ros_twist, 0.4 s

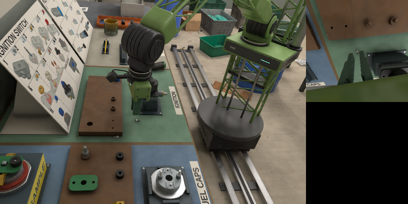R 1101 74 38, 1 -2 -100, -51 -86 2, 16. Base. Camera 1558 521 559, -62 -51 -59, -69 71 11

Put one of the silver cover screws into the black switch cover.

twist: {linear: {x: 0.004, y: 0.001, z: -0.020}, angular: {x: 0.03, y: 0.00, z: 0.00}}
gripper: {position: 0.016}
cmd_vel: {linear: {x: 0.000, y: 0.000}, angular: {z: 0.000}}
